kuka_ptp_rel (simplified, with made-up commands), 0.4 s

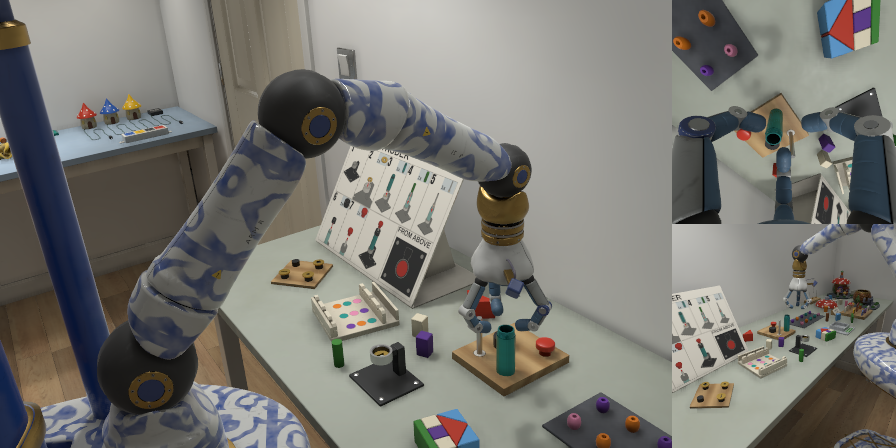R joints -14 34 10 88 -6 58 -117, 537 186 937, 0 0 -100, -80 60 0, 43, tips 0 -30 132, 25 15 133, -26 15 133. Torso joints 510. Base. Camera 271 -634 1494, 3 92 -40, 99 -8 -9

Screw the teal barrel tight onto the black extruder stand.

PTP_REL {A1 -3.41, A2 6.11, A3 0.51, A4 -8.62, A5 -1.20, A6 2.94, A7 2.13}
